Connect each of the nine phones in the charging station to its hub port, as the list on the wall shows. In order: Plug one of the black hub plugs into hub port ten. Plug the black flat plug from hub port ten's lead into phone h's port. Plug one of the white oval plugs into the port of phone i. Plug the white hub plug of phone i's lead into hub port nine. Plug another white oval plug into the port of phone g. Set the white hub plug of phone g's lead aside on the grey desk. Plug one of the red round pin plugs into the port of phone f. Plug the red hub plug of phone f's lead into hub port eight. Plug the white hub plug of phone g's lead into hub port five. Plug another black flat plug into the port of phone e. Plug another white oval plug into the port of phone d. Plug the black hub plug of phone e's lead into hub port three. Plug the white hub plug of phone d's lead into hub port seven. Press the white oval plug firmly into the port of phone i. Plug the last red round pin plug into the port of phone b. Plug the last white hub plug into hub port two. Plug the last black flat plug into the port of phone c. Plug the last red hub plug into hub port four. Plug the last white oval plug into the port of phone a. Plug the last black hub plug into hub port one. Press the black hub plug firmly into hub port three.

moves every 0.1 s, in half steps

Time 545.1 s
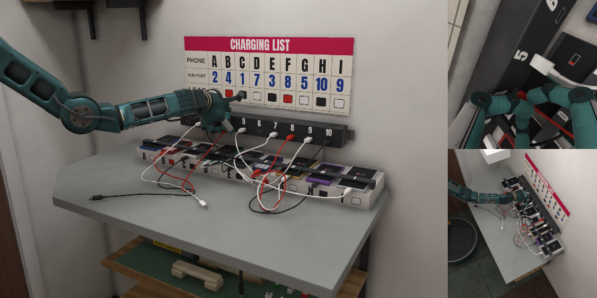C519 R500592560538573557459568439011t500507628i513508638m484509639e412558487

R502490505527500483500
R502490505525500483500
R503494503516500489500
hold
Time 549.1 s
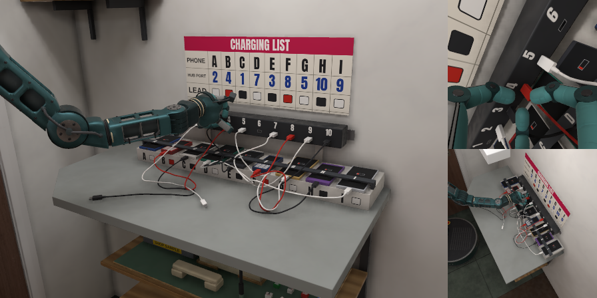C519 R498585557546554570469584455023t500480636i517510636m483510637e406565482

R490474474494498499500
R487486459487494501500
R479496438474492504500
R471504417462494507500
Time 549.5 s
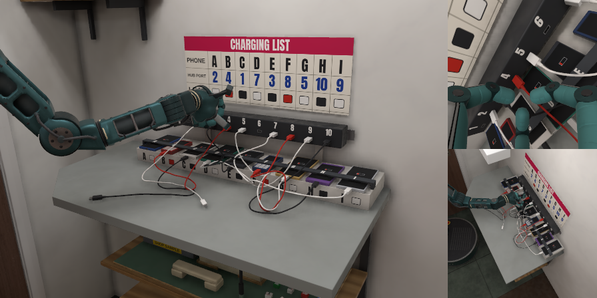C519 R494583546542565563470576443023t500480636i517510636m483510637e403568478

R462522403447500512500
R458540396435506513500
R455550397428512514500
R451556402427516516500
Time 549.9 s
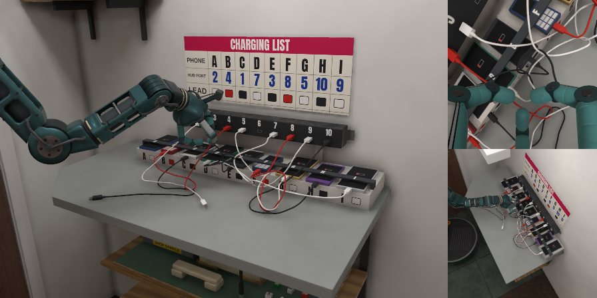C519 R485592522538590524460539417023t500480636i517510636m483510637e398571475

R450558406427518516500
R452558411428518514500
R458554427436516511500
R464550443445514511500
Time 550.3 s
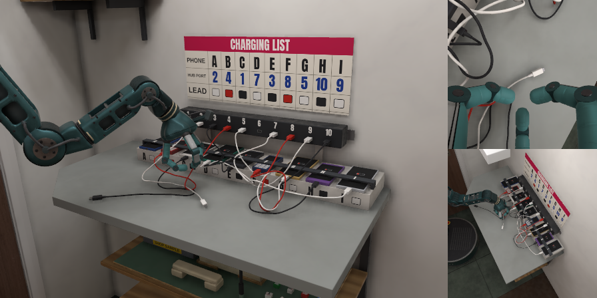C519 R475604503529592474447493416023t500480636i517510636m483510637e393573477

R473542462457510508500
R484530478469506506500
R490516489
R497504497
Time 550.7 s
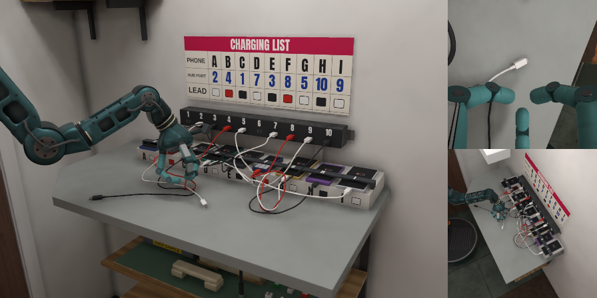C519 R472609498524587457444476421023t500480636i517510636m483510637e392573479

hold
hold
R511506494
R525514487498502499500
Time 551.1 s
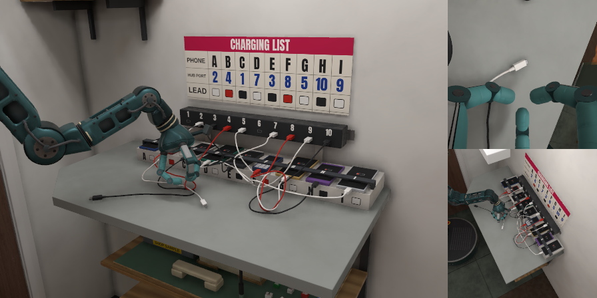C519 R472610497524587457444476421023t500480636i517510636m483510637e392573479

R537520481497508501500
R542524479500512500500
R537530479500516500500
R530534482500518500500
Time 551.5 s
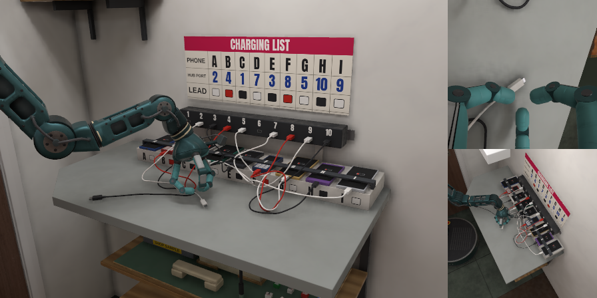C519 R481616492519586453436475427023t500480636i517510636m483510637e398570480

R522534490500512500500
R511532494500506500500
R505526498
R501518498501500498500t500502500i498499500m503498499
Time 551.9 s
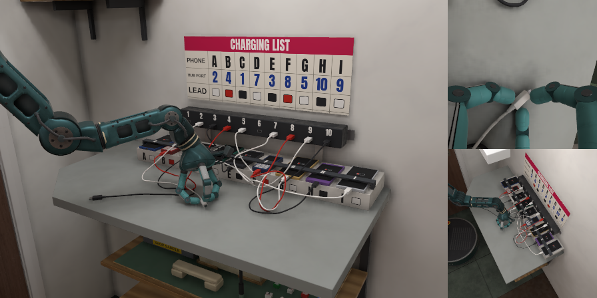C519 R484622491516586452433474430023t500480636i517510636m483510637e402568480

R500508500t500504500i496498500m505497499
Rt500504500
R500504500t500504500i496498500m504498500
Rt500499500i496498500m499500500
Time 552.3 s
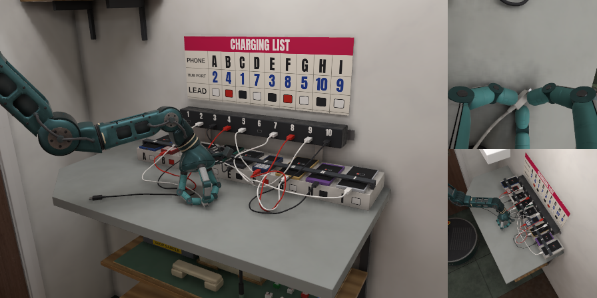C519 R484623491517587453433475430014t500484637i513508636m487507636e401568480

Ri496498500
Ri496498500
Ri496498500
Ri496498500
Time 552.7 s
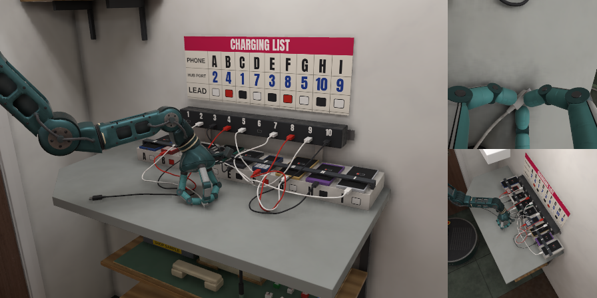C519 R484623491517587453433475430012t500483636i509505636m487508635e402568480

Rt500501500i499500500
Rt500504498i497498497m504498498
hold
Ri497498497
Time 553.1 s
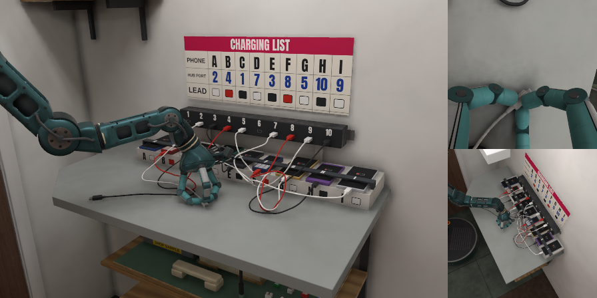C519 R484623491517587453433475430009t500484636i506504634m487507635e402568480

Ri497499499m504497498
Rt500504498i498499499m505497497
Rt500505498i497498499m506497497
Rt500506497i497498498m507496496
hold
Rt500507496i498499498m508495495
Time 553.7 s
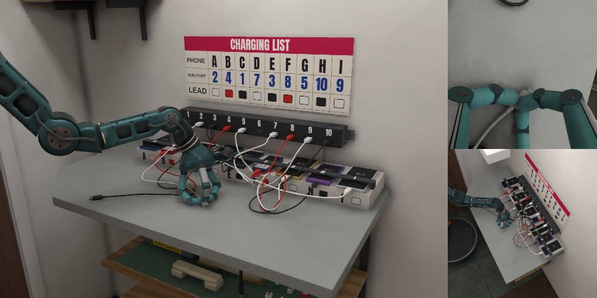C519 R484623491517587453433475430005t500484636i502501631m487507636e402568480

Ri498499498m509495494
hold
R501502498t500508495i497499499m511494493
R501498498i497499498m511494492
R498490499498498499500t500509494m512493491
R496476500496490498500i498499498
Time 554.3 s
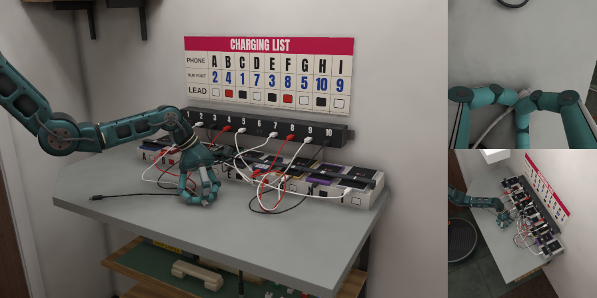C519 R484621491518586452434475429004t500484637i499499629m487507636e401568480

R489464504495480498500t500508494i500500501m511494492
R481440513497468497500t500506496i502501502m508495494
R472424525503458497500t500507496m509495494
R460434537503450499500
